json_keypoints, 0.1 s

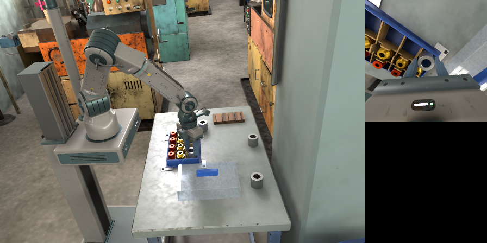R 465 -106 59, 0 0 -100, 69 -72 0, 44. Base. Camera 598 -1079 796, -14 84 -52, 99 9 -11
{"arm": {"points": [464.2, -106.2, 178.6, 442.5, -83.0, 58.5, 486.5, -129.1, 58.6]}, "base": [0.0, 0.0, 0.000]}

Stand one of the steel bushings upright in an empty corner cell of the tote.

{"arm": {"points": [463.3, -106.4, 171.5, 444.4, -86.1, 51.4, 482.8, -126.4, 51.5]}}
